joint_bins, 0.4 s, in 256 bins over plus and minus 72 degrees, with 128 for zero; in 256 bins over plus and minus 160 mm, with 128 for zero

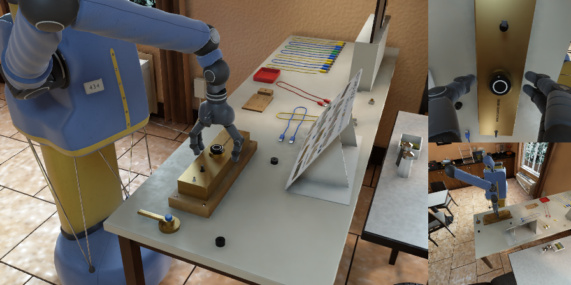R joints 127 14 -115 114 -62 26 -9, 633 52 94, 0 0 -100, -95 -30 0, 101, tips 0 -61 177, 15 62 178, -15 62 178. Torso joints 486. Base. Camera 1390 -781 816, -58 63 -52, 74 67 -1

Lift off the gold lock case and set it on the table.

127 127 126 129 130 126 129 175 128 124 128 128 131 128 128 130 128 127 128 128 128
